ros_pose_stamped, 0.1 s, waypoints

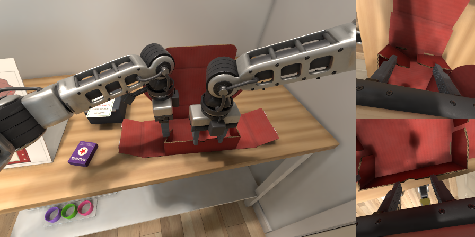R 383 -109 82, 1 0 -100, 4 -100 0, 60. L 457 11 77, 2 -2 -100, 100 5 2, 76. Base. Head -4 49. Camera 115 -6 484, 66 -5 -75, -7 -100 0
right_pose: {position: {x: 0.3826, y: -0.1090, z: 0.0819}, orientation: {x: 1.000, y: 0.021, z: 0.006, w: 0.000}}
right_gripper: {position: 0.0601}
left_pose: {position: {x: 0.4572, y: 0.0112, z: 0.0774}, orientation: {x: 0.689, y: 0.725, z: -0.001, w: 0.014}}
left_gripper: {position: 0.0756}
base: {forward: 0.0000, left: 0.0000, turn_left: 0.000}
head: {pan: -0.071, tilt: 0.856}

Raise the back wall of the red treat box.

right_pose: {position: {x: 0.3847, y: -0.1101, z: 0.0699}, orientation: {x: 1.000, y: 0.022, z: 0.002, w: -0.002}}
right_gripper: {position: 0.0571}
left_pose: {position: {x: 0.4500, y: 0.0136, z: 0.0608}, orientation: {x: 0.696, y: 0.718, z: 0.002, w: 0.003}}
left_gripper: {position: 0.0770}
base: {forward: 0.0000, left: 0.0000, turn_left: -0.001}
head: {pan: -0.070, tilt: 0.854}
